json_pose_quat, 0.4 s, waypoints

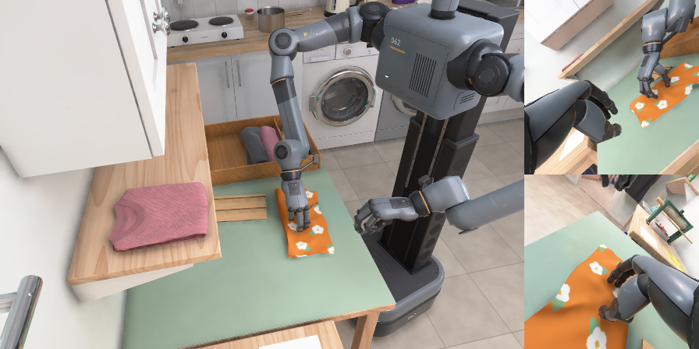R 504 20 837, 0 1 -100, 35 94 1, 47, tips 17 16 124, 26 78 125, 6 81 124, -13 40 62. L 430 224 953, 38 -20 -90, -80 42 -43, 18, tips 17 -29 123, 25 -64 125, 6 -64 124, -13 -40 66. Base. Camera 956 689 1699, -34 -69 -64, -88 47 -5
{"right": {"position": [0.504, 0.020, 0.837], "rotation": [0.001, 0.176, 0.984, 0.005], "gripper": 0.047, "thumb": [0.017, 0.016, 0.124], "index": [0.026, 0.078, 0.125], "middle": [0.006, 0.081, 0.124], "ring": [-0.013, 0.040, 0.062]}, "left": {"position": [0.430, 0.224, 0.953], "rotation": [0.112, -0.503, 0.836, -0.187], "gripper": 0.018, "thumb": [0.017, -0.029, 0.123], "index": [0.025, -0.064, 0.125], "middle": [0.006, -0.064, 0.124], "ring": [-0.013, -0.040, 0.066]}, "base": [0.000, 0.000, 0.000]}

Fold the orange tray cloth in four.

{"right": {"position": [0.505, 0.020, 0.836], "rotation": [0.001, 0.176, 0.984, 0.006], "gripper": 0.066, "thumb": [0.017, 0.003, 0.124], "index": [0.027, 0.087, 0.125], "middle": [0.006, 0.088, 0.124], "ring": [-0.013, 0.040, 0.067]}, "left": {"gripper": 0.019}}
